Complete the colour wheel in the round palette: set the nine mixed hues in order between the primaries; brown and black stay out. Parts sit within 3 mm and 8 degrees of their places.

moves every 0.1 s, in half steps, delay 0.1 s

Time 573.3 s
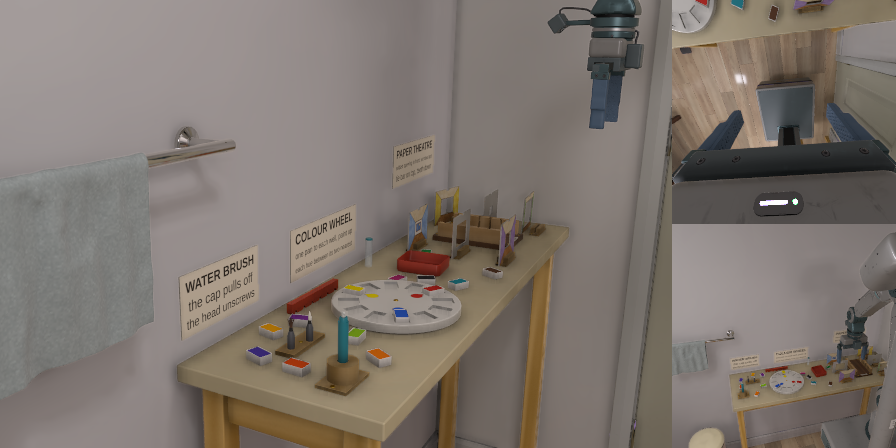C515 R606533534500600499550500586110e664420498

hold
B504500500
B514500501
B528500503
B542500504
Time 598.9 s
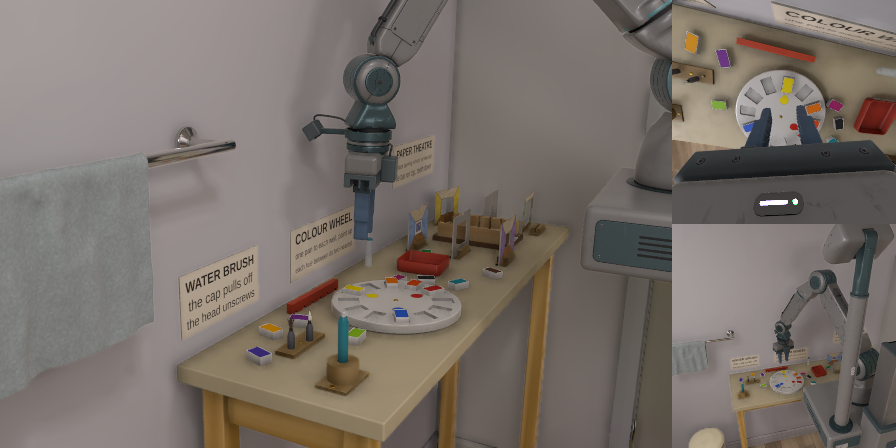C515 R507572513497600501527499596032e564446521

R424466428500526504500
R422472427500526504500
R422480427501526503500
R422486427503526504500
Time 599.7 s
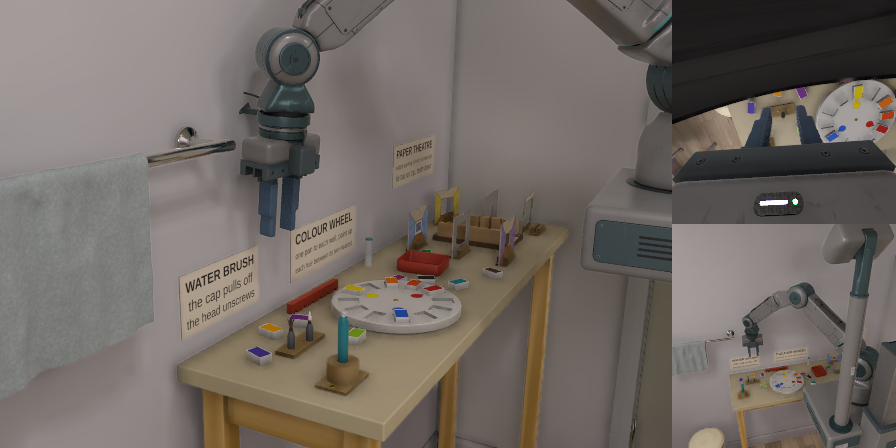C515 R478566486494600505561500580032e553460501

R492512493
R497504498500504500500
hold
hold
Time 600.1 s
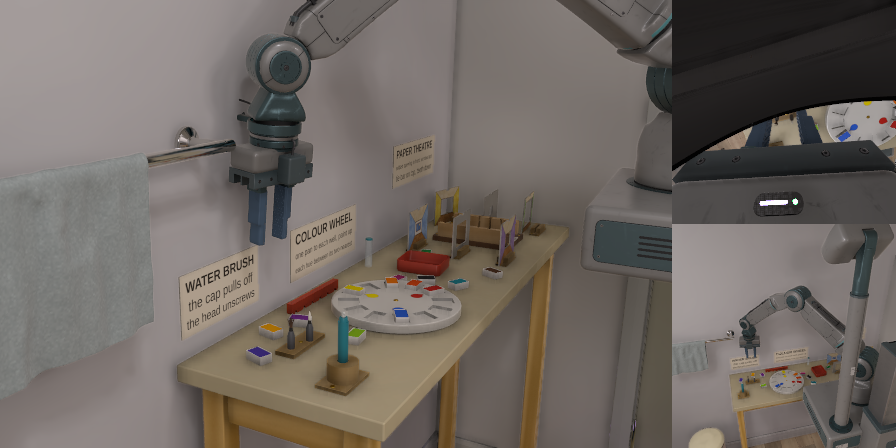C515 R477568485494600506564500577032e552462499

R508508498
R515520494499502502500
R518538492
R513554493500504500500
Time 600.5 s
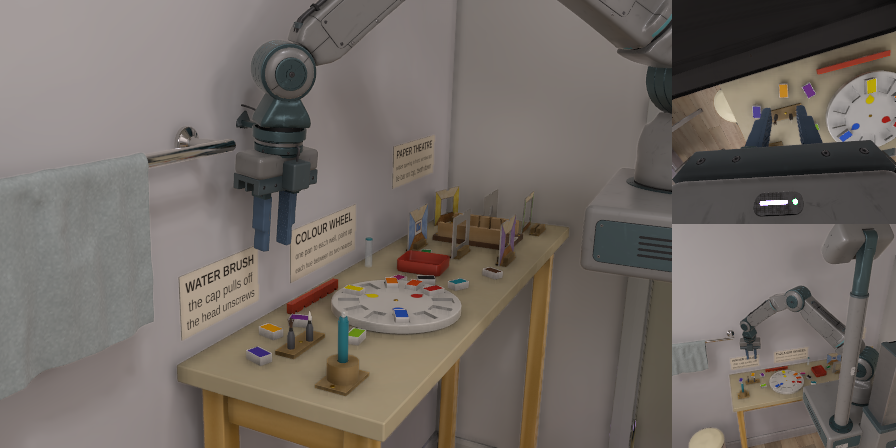C515 R479572485493600505565500576032e552462498

R503572499500504500500
R490582506500504500500
R486576508500504500500
R488562509500504500500
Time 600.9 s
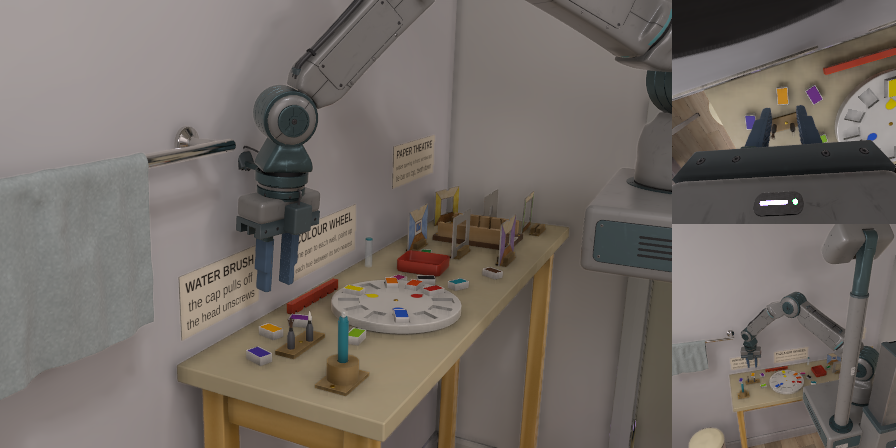C515 R478588485494600506567500574032e547472497

R492542507
R495528504500502500500
R497514501
hold
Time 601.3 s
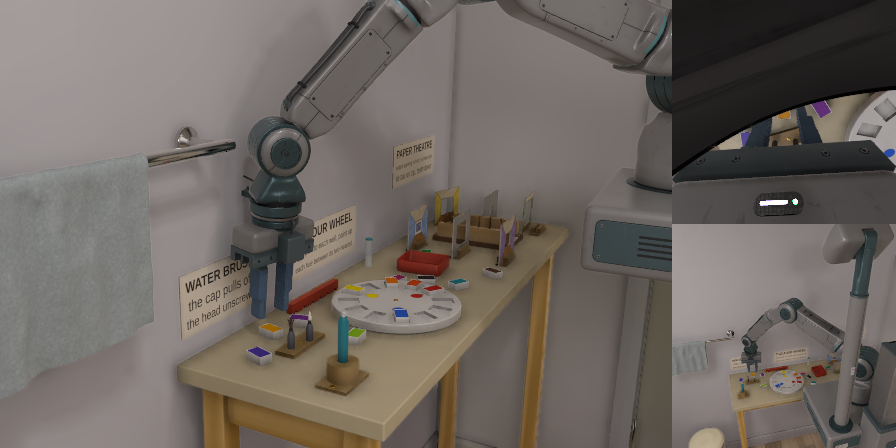C515 R477595486494600506568500573032e545477496

hold
hold
R499512502e496508507
R496524503
R496528503
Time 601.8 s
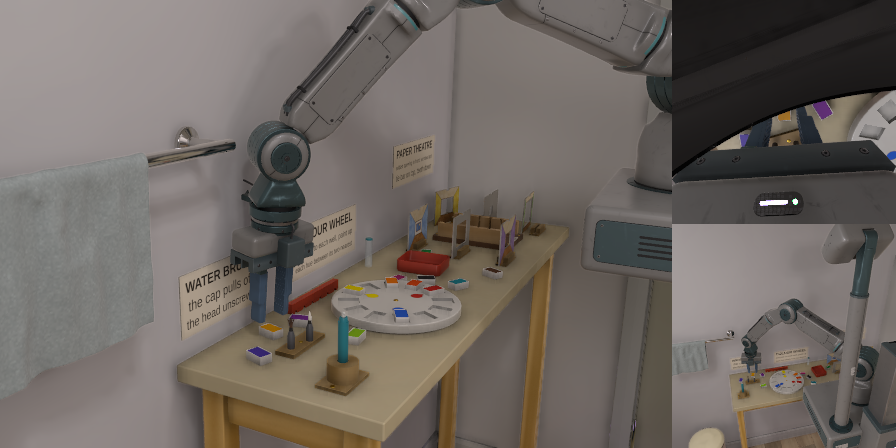C515 R477597486494600506568500573032e544480497

R498522499
R500514500
R500506500
hold
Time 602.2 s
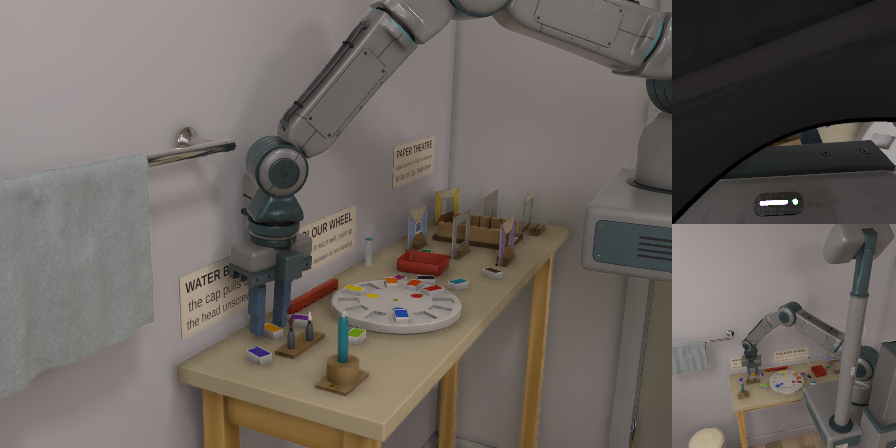C515 R476601486494600506568500573032e543482497

R500500500499500502484
hold
hold
hold
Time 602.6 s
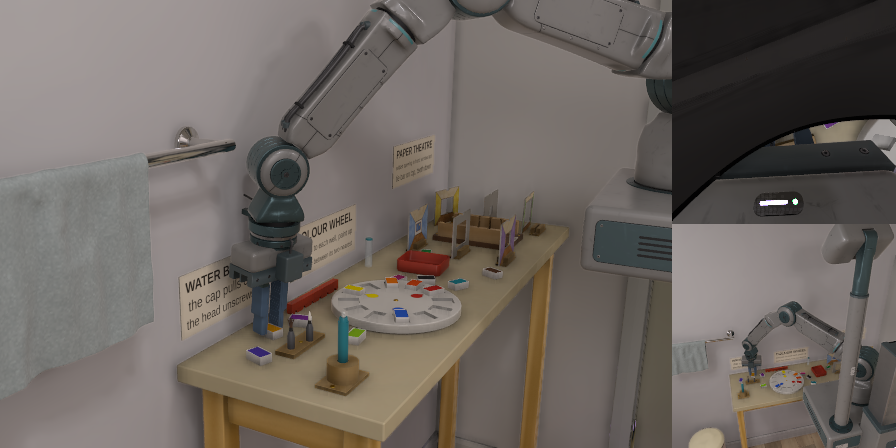C515 R476601486493600506568501573019e543482497

R500498500
R502486501500500500497
R503474502500500500497
R511462513500504500497
R522460526500508500500
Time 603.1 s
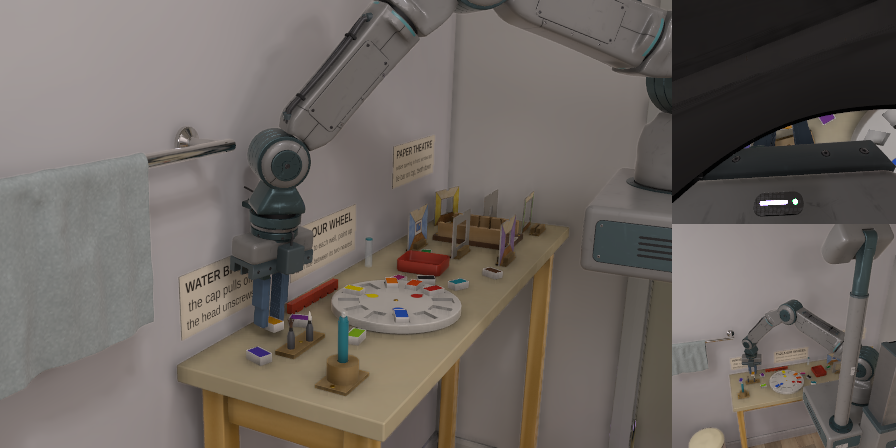C515 R477596487493600506569500572019e544478498

R542462548500510500500
R558468564501512498500
R566476575501512498500
R567484576500512500500
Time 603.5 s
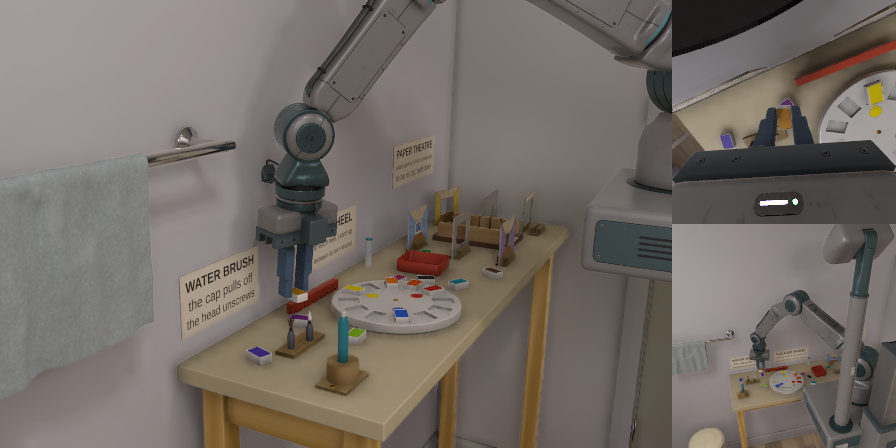C515 R488589499494600507575500567019e550465503

R567492576500512500500
R567496576501512498500
R569500577501512498500
R567506576500512500500
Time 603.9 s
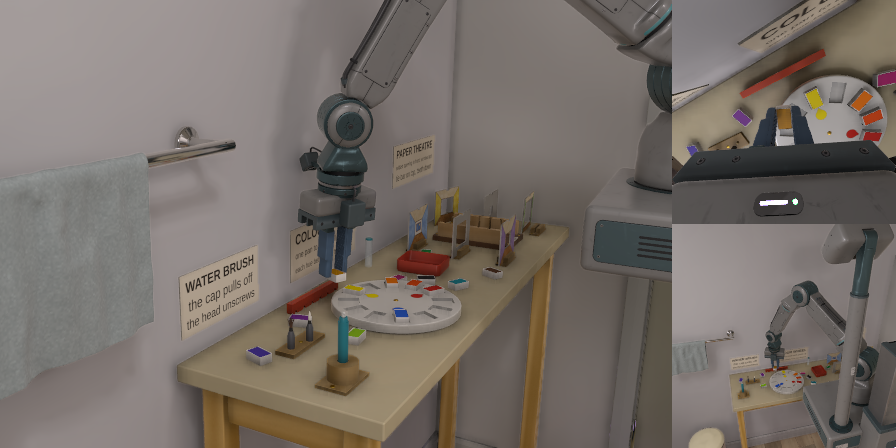C515 R503588515495600507580500560019e555456510

R558512564500512500500
R544516552501512498500
R529518534501510498500
R517518519500508500500
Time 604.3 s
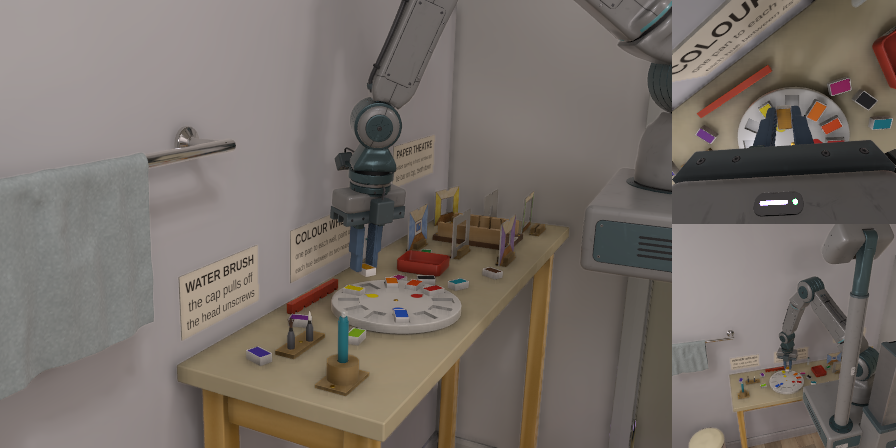C515 R512591526495600508585500553019e556454515

R508512507
hold
R500500500
hold
R500502500
R499510502
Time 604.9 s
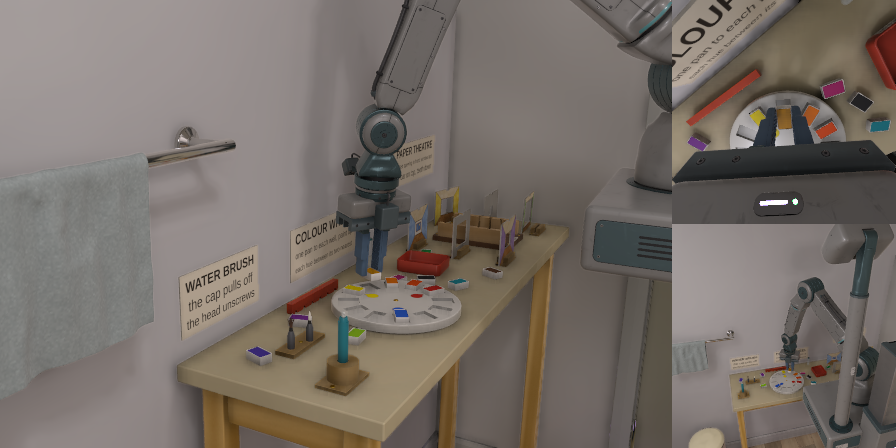C515 R514593527495600508586500551019e555455516

R498520503498500499500
R498522503
R500518500
R499510497
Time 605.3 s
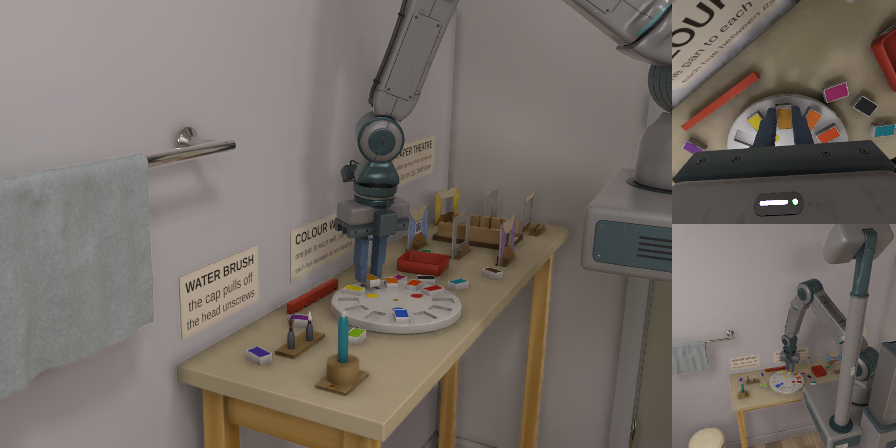C515 R514597528496600507586500551019e553459517

R500506500500500500510
R500502500500500500507
hold
hold
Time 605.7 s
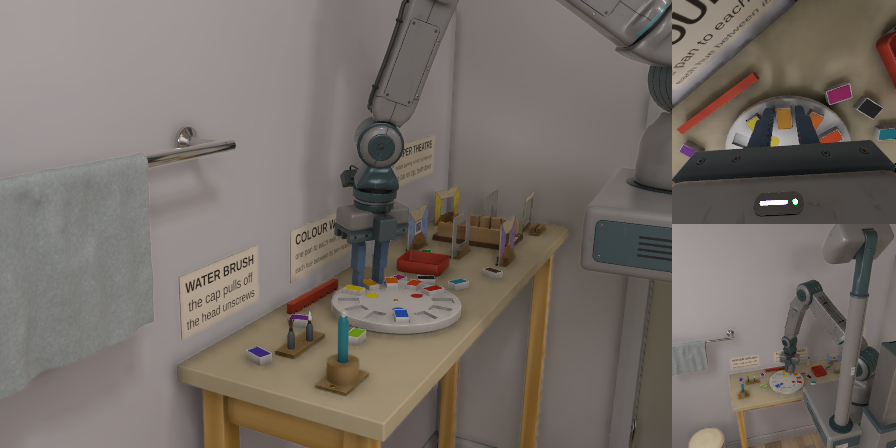C515 R514598527496600507586500551026e552459517

R502498501
R502488501
R499476497
R497468480498492499500
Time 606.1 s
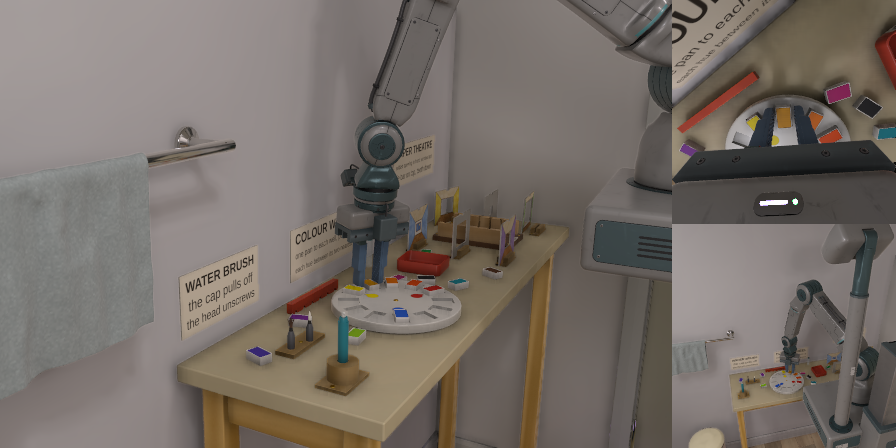C515 R514597527496600507586500551026e553458517

R495468456498482499500
R492474429498474499500
R488482406497470498514e508492470
R487490396497468496500e500502468
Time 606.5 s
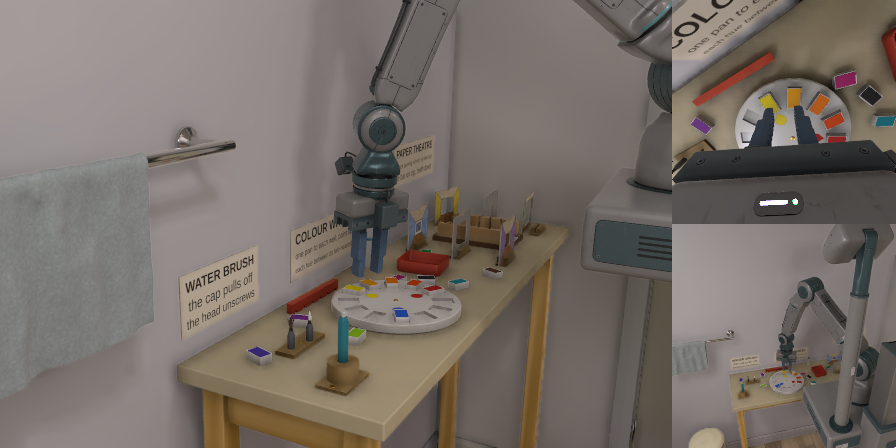C515 R512590516495600505578500563026e556454512

R487496396497468496500e496508461
R488504395497468496500
R488510397497468496500
R490514412497468496500
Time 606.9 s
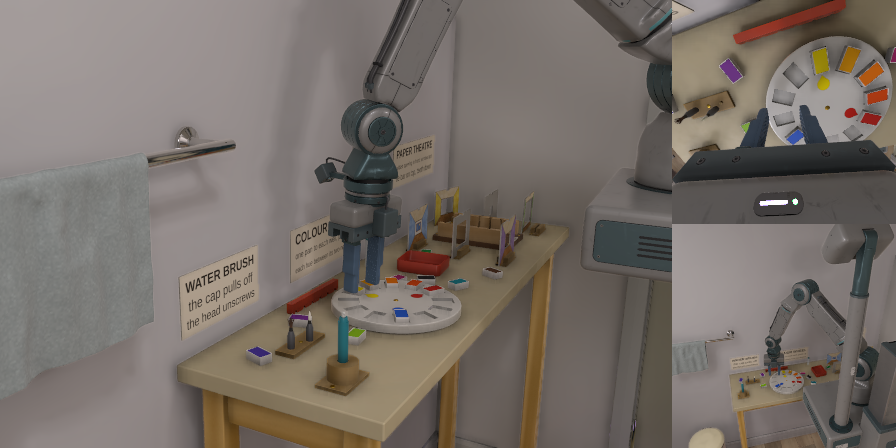C515 R509590494497600502561500579040e555457503

R493518430497470496500
R495520456497474496500
R497520476497478498500
R499512490498488499500
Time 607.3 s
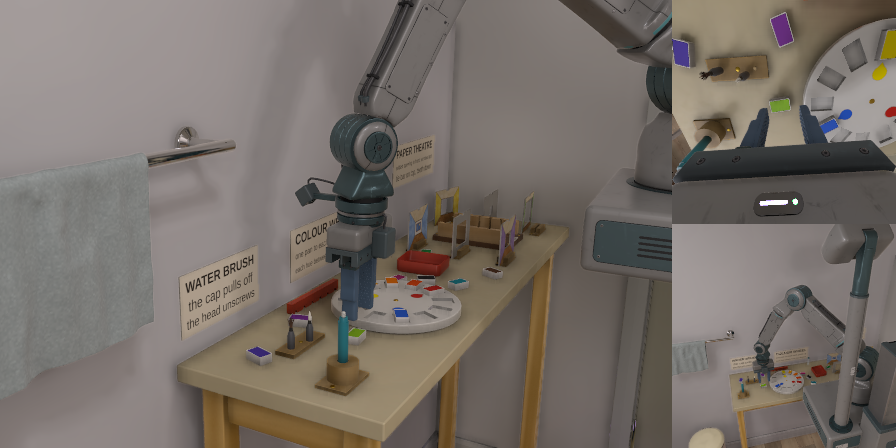C515 R507594481500600501543499590040e552462500

hold
hold
hold
R498512503
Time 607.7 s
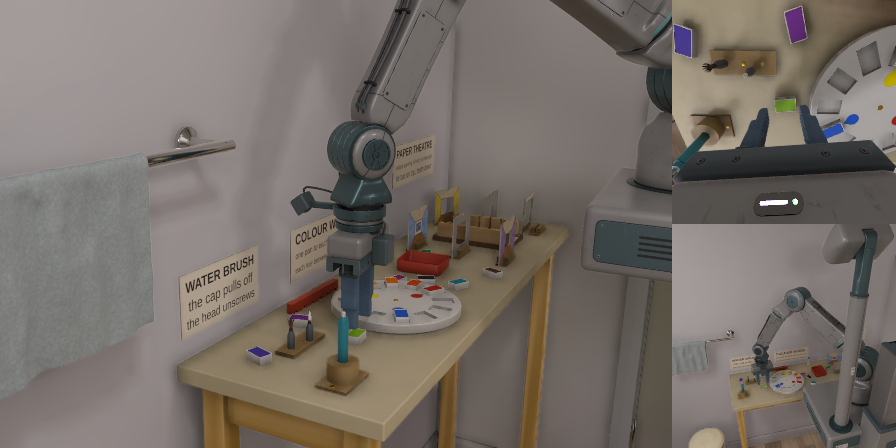C515 R507595480500600500540500592040e552463500

R498524503
R500528504
R501524503
R500514500
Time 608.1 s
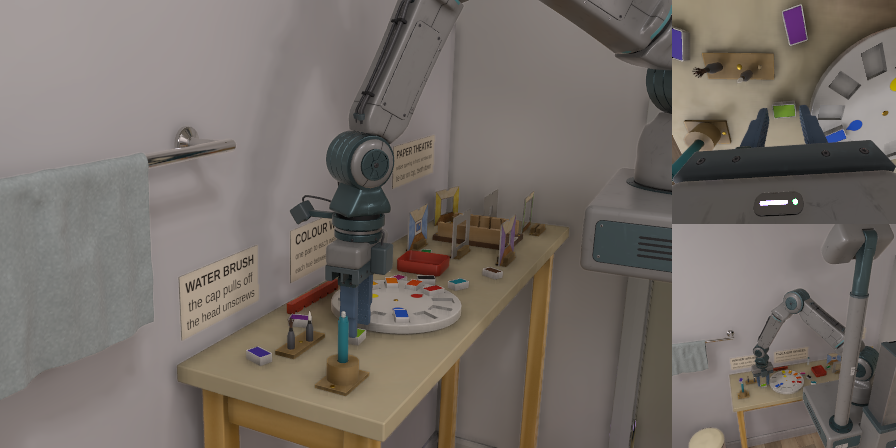C515 R507599481500600500540500592040e549466500

hold
hold
R500500500500498500487
R500500500
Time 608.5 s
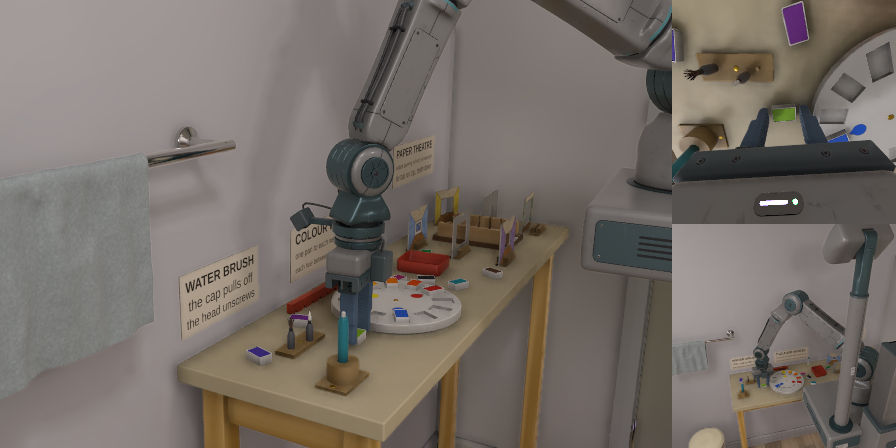C515 R507600481500600500540500592040e549467499

hold
hold
R500498500
R500488500500500500497
R502476501500502500500
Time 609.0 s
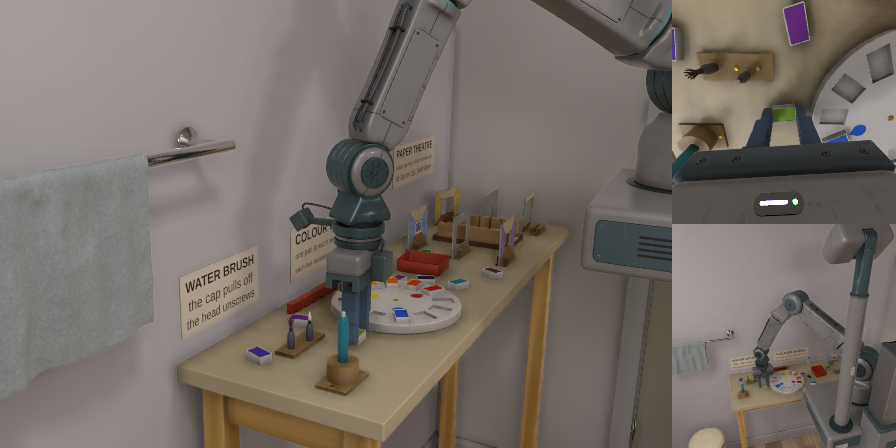C515 R507600481500600500539500592030e549467499

R500472504500512500500
R500474509500522500500
R499476518500530500500
R500476530500536500500
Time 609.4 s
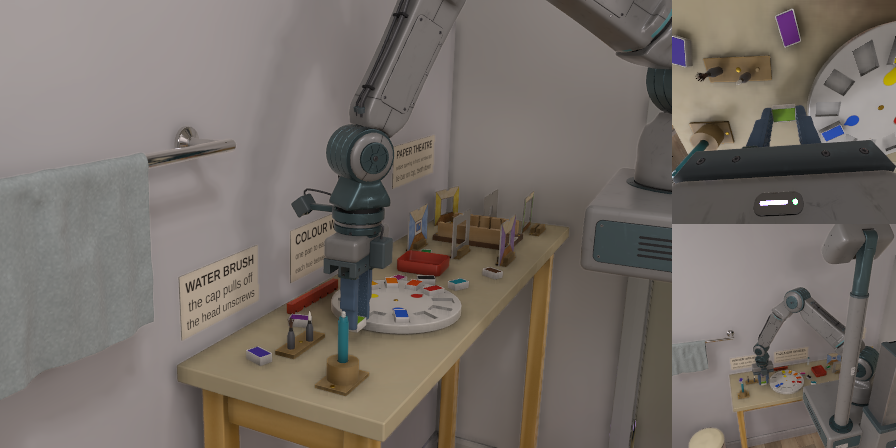C515 R507595482500600500549500587030e552462500

R497480537500538500500
R498484540500536500500
R498488540500536500500
R497490542500538500500
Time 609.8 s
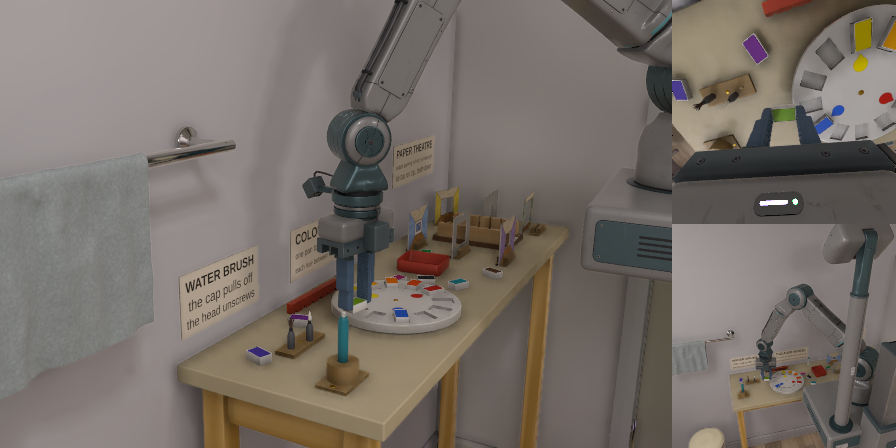C515 R507591490500600500571500571030e554459503

R497494542500538500500
R497496542500538500500
R497498542499538502500
R497500542499538502500
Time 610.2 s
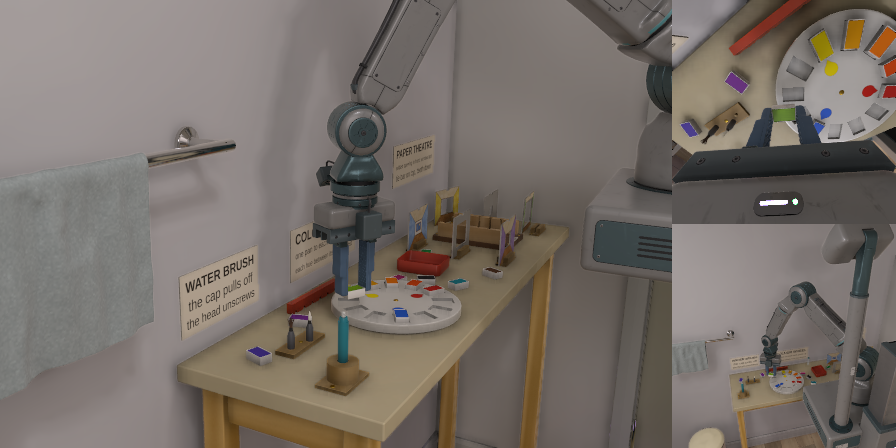C515 R506590499500600500588500548030e554457505

R497502542500536500500
R498506540500536500500
R498510533500538500500
R500512525500536500500
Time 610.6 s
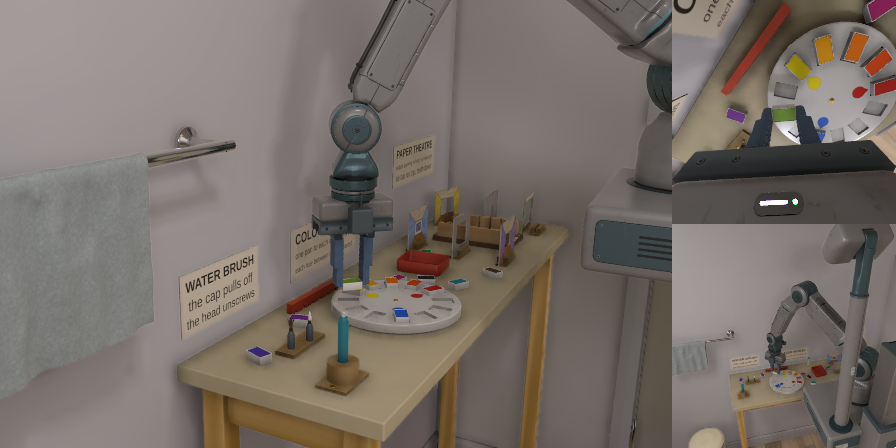C515 R506591507500600500597500523030e554458508

R498510515500530500500
R501510507500524500500
R500506504500514500500
R500502500
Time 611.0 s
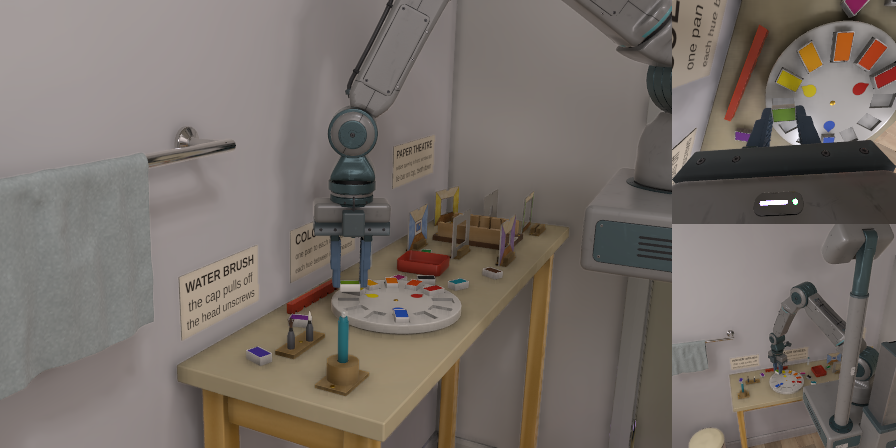C515 R506593510500600500600500502030e553460507

hold
hold
hold
R499510502
R498518503
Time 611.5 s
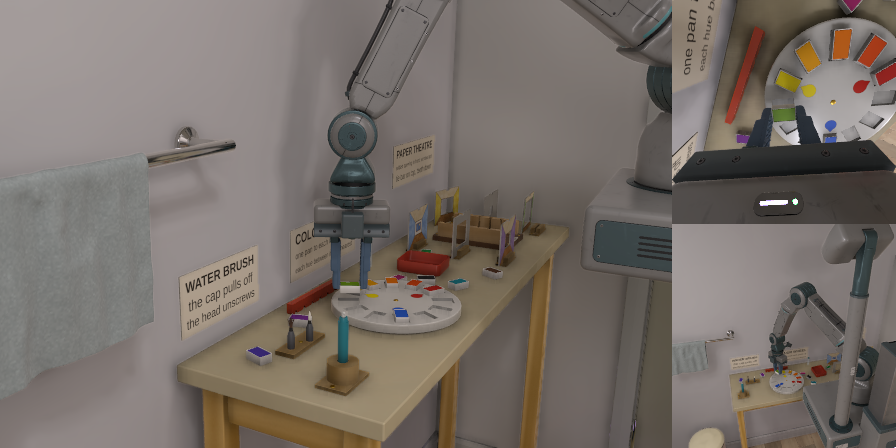C515 R506593510500600500600500501030e552460507

R499522502
R500518500
R502512501
R500506500500500500507
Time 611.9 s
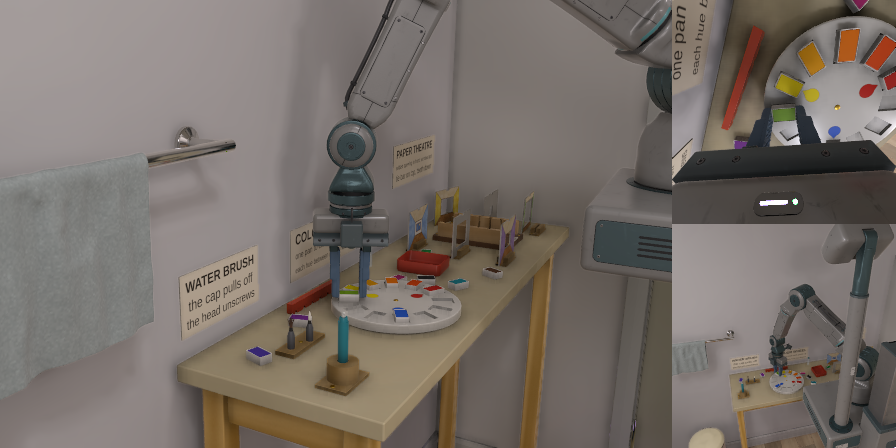C515 R505597510500600500600500501030e550463507

Re499502506
hold
hold
R502496501
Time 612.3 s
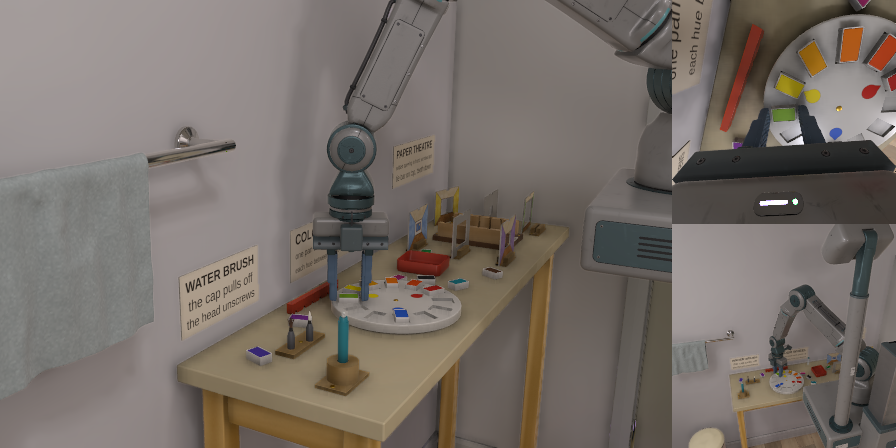C515 R505598510500600500600500501037e550463508

R502486501
R501476503500498500500
R507468516500488500500
R516468532500478500500
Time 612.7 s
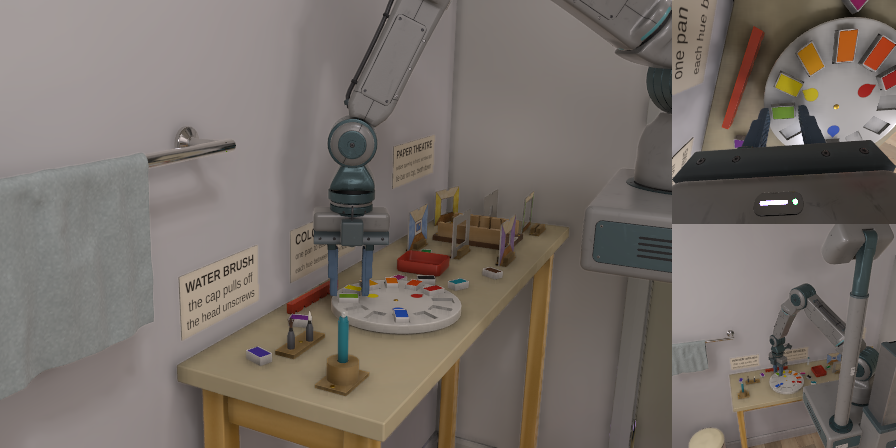C515 R506595511500600500600500502037e551461508

R529470555500470500500
R539476570500464500506
R543484579500462500500
R544488582500462500500
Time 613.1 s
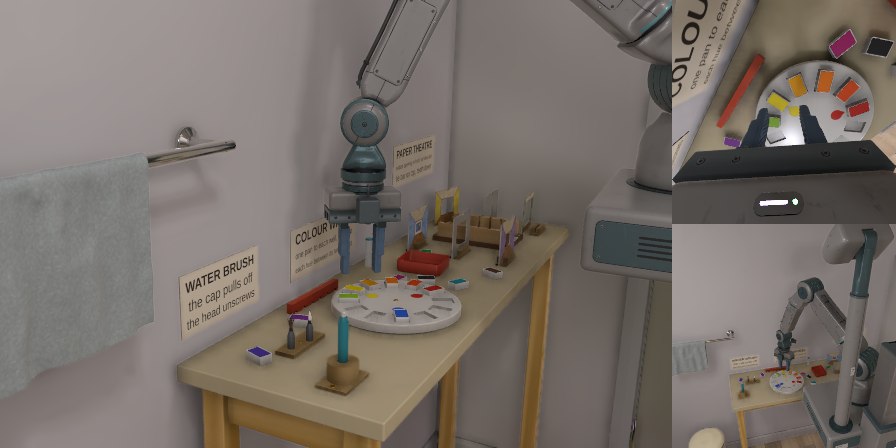C515 R512589523499600500597501526043e557453521

R544492582501462498500
R544494582501462498500
R544498582501462498500
R544500582500462500500
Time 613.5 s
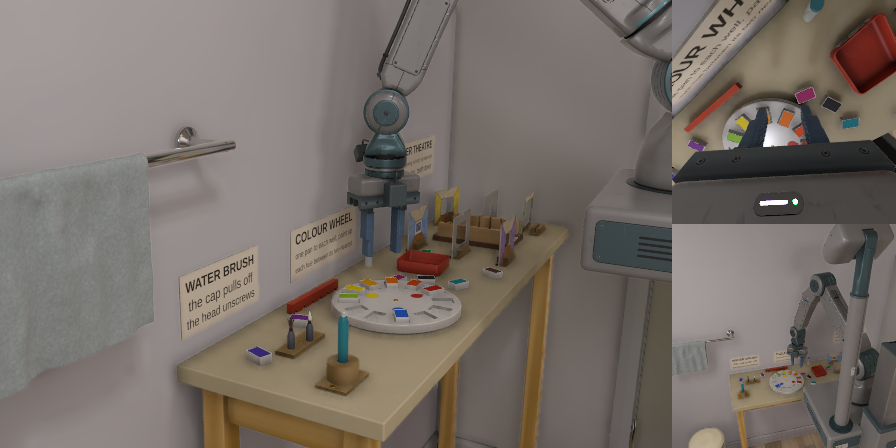C515 R522587540500600500586500552043e563450535

R546502583500460500500
R546504583500460500500
R544506582501462498500
R544508582501462498500
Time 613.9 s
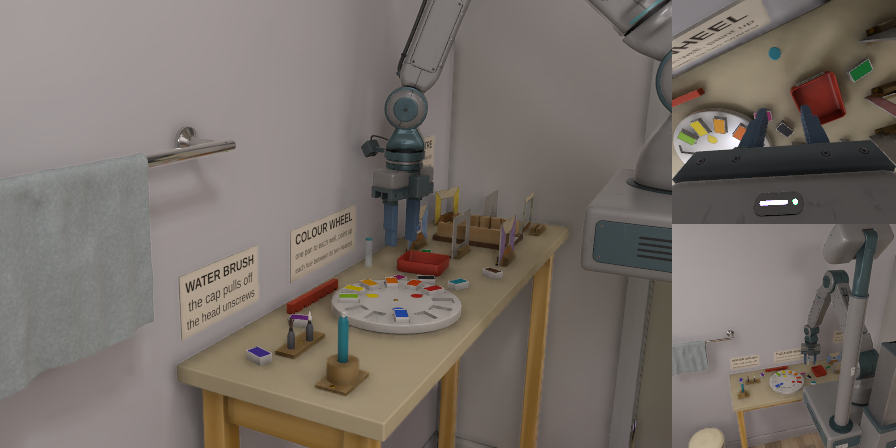C515 R530587555499600500570501572043e568449546

R545512580500462500500
R543516579500462500500e537514573
R535518568500462500500
R527520554501462498500
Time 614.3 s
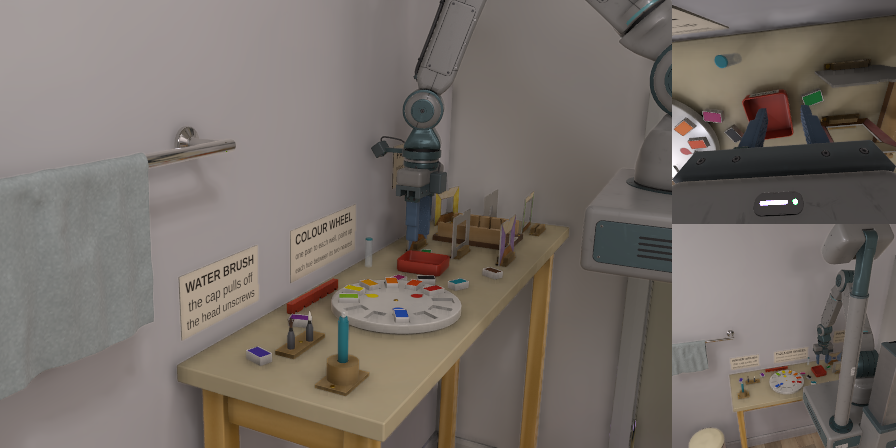C515 R541590573500600500544500590043e577452564

R518522533501468498500
R511520517500476500500
R503512506500486500500
hold
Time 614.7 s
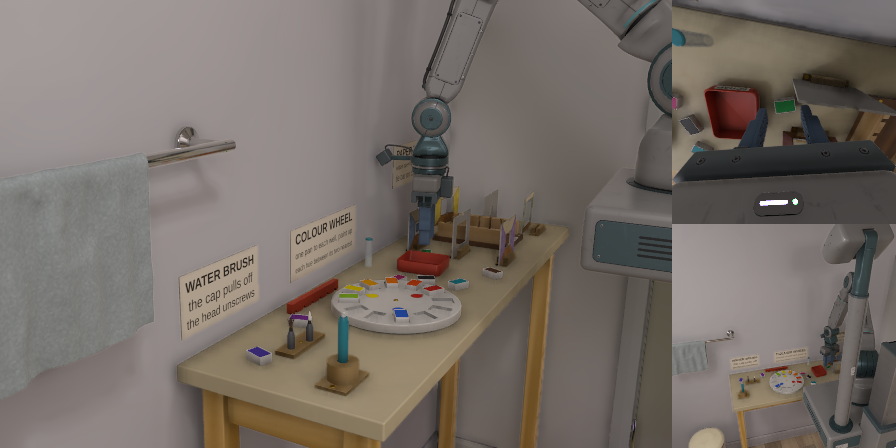C515 R544595580500600500524500597043e578455569

hold
hold
R501512498
R502524497500498500500
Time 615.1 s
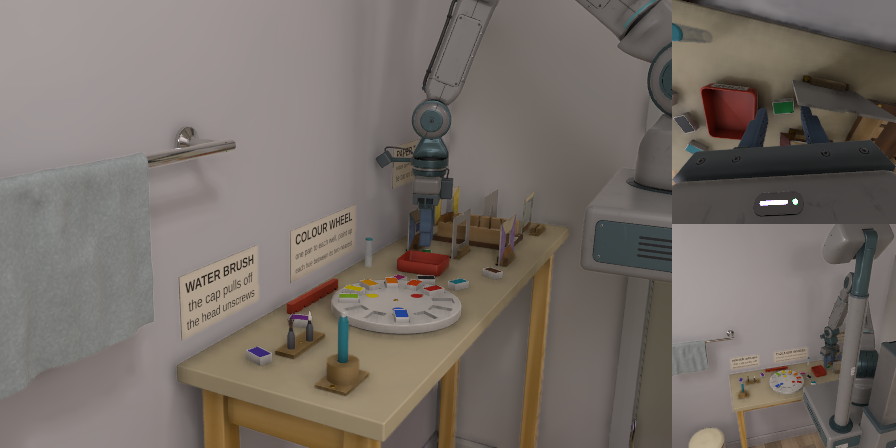C515 R544595580500600500523500597043e577456569

R501528498
R500524500
R500514500
R500506500
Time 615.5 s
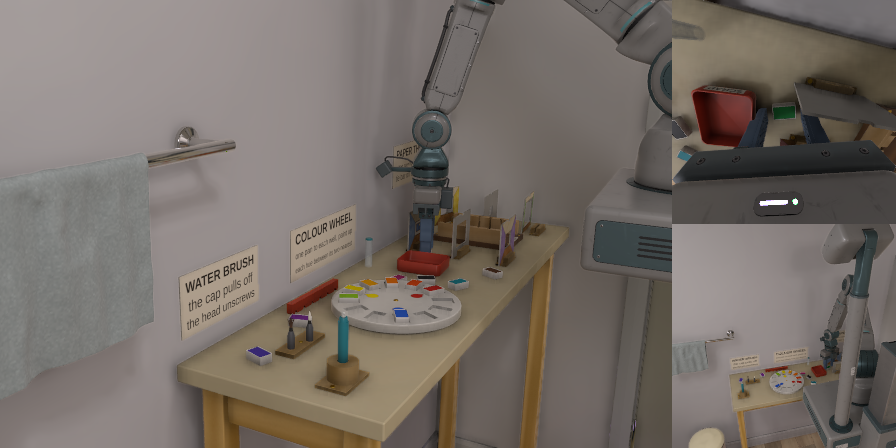C515 R544600579500600500522500598043e575459570

hold
R500500500500500500484
hold
hold
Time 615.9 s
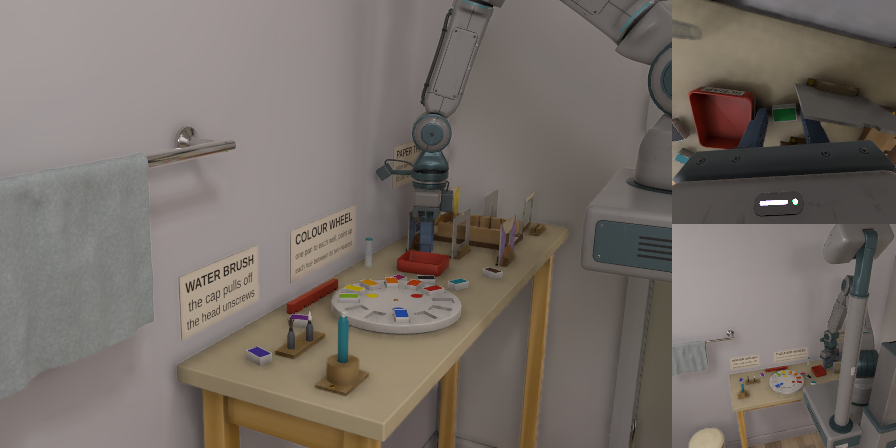C515 R544601579500600500522500598030e574460570

hold
R500498500
R500486500
R499474497502502501500
R494458485502508501500
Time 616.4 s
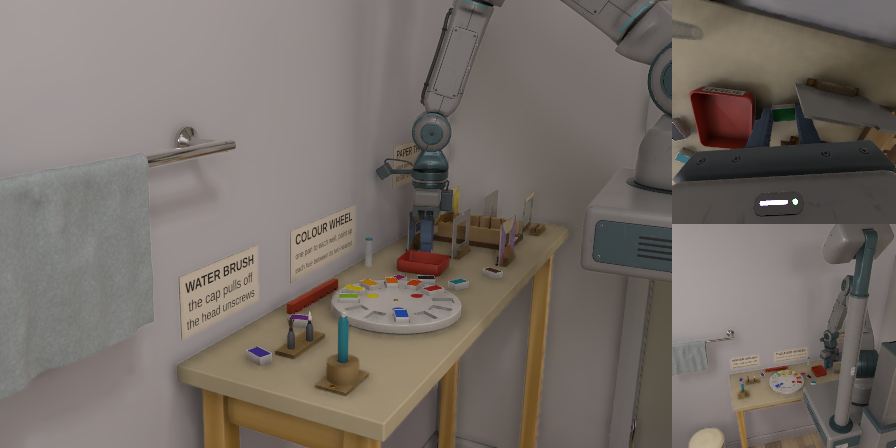C515 R544599579500600500522500598030e575458569

R486450467500516500500
R472452439497522501500
R462460412500524500500
R453470399500526500500
